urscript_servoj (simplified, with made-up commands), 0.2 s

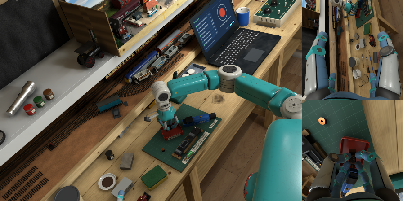R joints 72 50 -55 78 -98 98 -55, 550 -276 64, 0 0 -100, 10 -100 0, 17, tips 0 -14 123, 17 0 123, 0 16 124, -16 0 123. L joints 52 70 0 107 -68 81 -125, 446 269 347, 39 -76 -52, -91 -24 -34, 126, tips 0 73 123, 73 0 123, 0 -73 123, -73 0 123. Torso joints 439. Base. Camera 84 495 1090, 41 -60 -68, -90 -38 -20
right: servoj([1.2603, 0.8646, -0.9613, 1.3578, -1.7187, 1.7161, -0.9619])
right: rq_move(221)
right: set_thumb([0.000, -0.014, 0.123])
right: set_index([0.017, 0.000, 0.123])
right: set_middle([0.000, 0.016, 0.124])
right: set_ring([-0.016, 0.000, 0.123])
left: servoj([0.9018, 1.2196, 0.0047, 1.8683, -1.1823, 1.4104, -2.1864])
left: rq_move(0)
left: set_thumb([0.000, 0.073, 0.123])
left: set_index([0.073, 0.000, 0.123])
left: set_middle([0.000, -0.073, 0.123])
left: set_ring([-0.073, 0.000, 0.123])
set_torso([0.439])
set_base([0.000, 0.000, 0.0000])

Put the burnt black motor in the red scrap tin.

right: servoj([1.2455, 0.8610, -0.9671, 1.3579, -1.7280, 1.6996, -0.9636])
right: rq_move(251)
right: set_thumb([0.000, -0.004, 0.118])
right: set_index([0.002, 0.000, 0.116])
right: set_middle([0.000, 0.001, 0.116])
right: set_ring([-0.002, 0.000, 0.117])
set_base([0.000, 0.000, 0.0001])
